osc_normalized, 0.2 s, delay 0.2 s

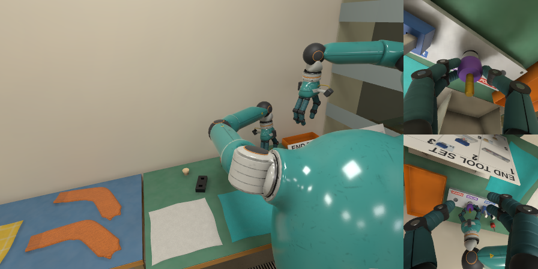R 374 -57 1134, 0 1 -100, -51 86 1, 52, tips 0 -35 145, 12 35 147, -12 34 146. L 527 22 882, -15 -12 -98, 63 -78 0, 33, tips 0 25 145, 12 -24 147, -12 -25 147. Base. Camera -438 358 1535, 89 -1 -46, -7 -99 -10

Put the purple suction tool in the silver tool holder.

[0.000, 0.000, 0.000, 0.000, 0.000, 0.000, 0.16, 0.000, 0.000, 0.000, 0.000, 0.000, 0.000, 0.000, 0.000, 0.000, 0.000, 0.000, -0.042, 0.000, 0.000, 0.000, 0.71, 0.000, 0.000, 0.000, 0.000, 0.000, 0.000, 0.000, 0.000, 0.000, 0.000, 0.000, 0.000]
